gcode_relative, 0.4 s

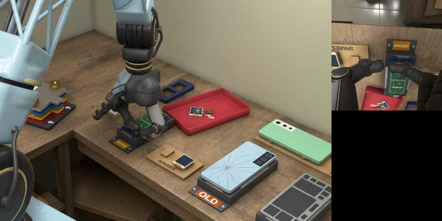R 616 127 36, -1 -2 -100, 15 99 -2, 6, tips 0 -18 157, 30 124 157, 0 12 154, -30 123 158. Camera -269 -545 806, 70 47 -53, 57 -82 2

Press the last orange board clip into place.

G91 G1 X0.0 Y-0.4 Z9.0 A0.0 B0.0 C0.0 S13.7
M100 (middle) 0.0 3.9 5.0
